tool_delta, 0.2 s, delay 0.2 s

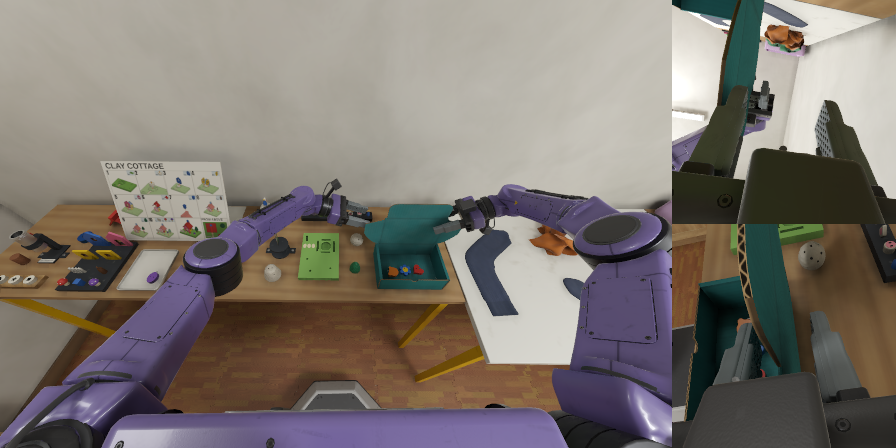R 316 541 459, -87 50 0, 1 0 100, 40. L 94 559 506, 94 34 -1, 1 0 100, 54. Base. Head -1 50. Camera 1520, 0 76 65, 100 0 0

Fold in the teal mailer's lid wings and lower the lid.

R500499507500500500460 L500499500500500500500 B500500500
